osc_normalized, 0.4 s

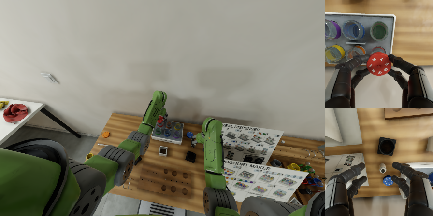R 428 -195 143, 0 0 -100, 6 100 0, 62, tips 18 -39 147, 18 39 146, -18 39 146, -18 -39 147. L 599 111 137, 0 0 -100, 3 100 0, 39, tips 20 27 145, 18 -27 146, -18 -27 146, -18 27 146. Base. Camera 110 12 877, 63 10 -77, 16 -99 0

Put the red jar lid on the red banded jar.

[0.000, 0.000, 0.000, 0.000, 0.000, 0.000, 0.02, 0.000, 0.000, 0.000, 0.000, 0.000, 0.000, 0.000, 0.000, 0.000, 0.000, 0.000, 0.000, 0.005, -0.014, -0.165, -0.012, 0.000, 0.000, 0.62, 0.000, 0.000, 0.000, 0.000, 0.000, 0.000, 0.006, 0.000, 0.000, 0.000, 0.000, 0.000, 0.000, 0.000, 0.000]
